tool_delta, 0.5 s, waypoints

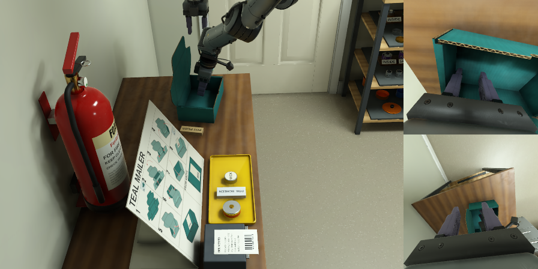R -73 805 1577, -1 100 -6, 98 0 -19, 50. L -67 991 1430, -24 97 5, -20 0 -98, 39. Base. Camera 1025, -4 65 76, 100 7 0

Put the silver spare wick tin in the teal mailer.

R499499500 L481573429500500500500 B500500500
